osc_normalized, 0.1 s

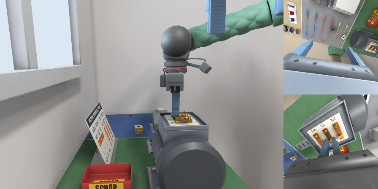R 697 -42 231, 0 0 -100, 32 95 0, 12. L 734 350 432, 0 0 -100, 0 -100 0, 110. Base. Camera 861 558 389, -10 -98 -16, -99 11 -3

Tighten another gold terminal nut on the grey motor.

[0.000, 0.000, 0.000, -0.001, 0.000, -0.334, 1.00, 0.000, 0.000, 0.000, 0.000, 0.000, 0.000, -1.00, 0.000, 0.000, 0.000]
